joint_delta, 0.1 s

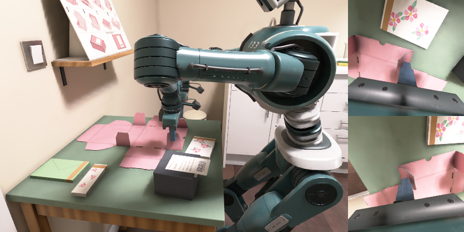R joints 77 47 -89 119 80 -75 68, 386 -121 834, 3 20 -98, -6 98 20, 0. L joints 101 32 -117 118 87 -57 89, 374 66 833, 4 -18 -98, -6 98 -19, 0. Torso joints 338. Base. Camera 186 785 1217, 23 -90 -37, -97 -24 -2

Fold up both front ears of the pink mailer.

R493455486485473486533501 L483452499472487492527500 B500500500
